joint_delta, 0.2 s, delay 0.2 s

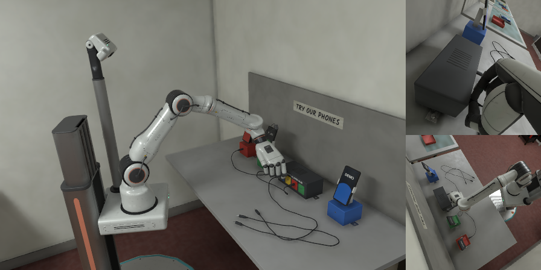R joints -21 36 85 -64 72 101, 731 110 835, 16 5 -99, 28 -96 0, 0, tips 23 54 154, 27 79 157, 9 64 89, -14 61 80, -31 59 72. Torso joints 419. Base. Camera 348 -1333 1697, 2 92 -38, 100 -5 -7

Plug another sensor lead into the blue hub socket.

R499495509499498503503t500495500i499506500m500500501r500500501l500499501 B500500500
